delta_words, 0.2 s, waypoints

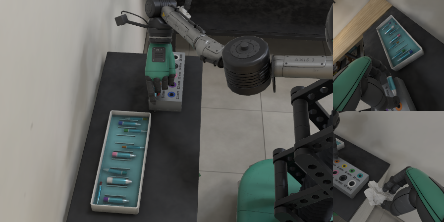R 37 842 1140, 3 93 -37, -100 0 -9, 9, tips 14 29 125, 25 55 126, 6 50 127, -10 43 56, -22 42 51. L -31 898 864, 1 100 2, 5 -2 100, 37, tips 15 -12 124, 15 -82 125, 6 -45 63, -10 -43 56, -22 -42 51. Base. Camera 960, 0 75 66, 100 0 0

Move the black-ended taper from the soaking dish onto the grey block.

R right 0 close 9t503518495i497491497m499490495r500500500l500500500 L down 3 tipaway 0 close 16t500491499i501508499m500500500r500500500l501502501 B501500500
